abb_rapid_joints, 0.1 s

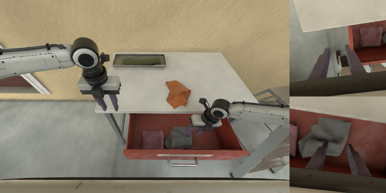R joints 68 58 -107 103 71 -54 53, 380 -274 696, 1 10 -100, -1 -100 -10, 50. L joints 90 41 -93 113 89 -87 71, 409 152 912, 0 0 -100, 0 -100 0, 41. Torso joints 367. Base. Head 0 52. Camera 145 0 1329, 62 0 -79, 0 -100 0
T_ROB_R: MoveAbsJ [67.5,57.7,-107.3,103.3,70.8,-53.9,52.5], vmax, fine, tool0;
T_ROB_R: g_MoveTo 50.4;
T_ROB_L: MoveAbsJ [89.5,41.2,-93.2,112.6,88.6,-86.8,71.2], vmax, fine, tool0;
T_ROB_L: g_MoveTo 40.7;
Set_torso [366.7];
Set_base [0.0,0.0,0.0];
Set_head [0.1,51.9];

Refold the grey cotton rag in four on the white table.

T_ROB_R: MoveAbsJ [69.6,59.1,-106.2,106.3,71.7,-57.1,53.2], vmax, fine, tool0;
Set_base [-0.1,0.0,0.0];
Set_head [0.1,52.1];
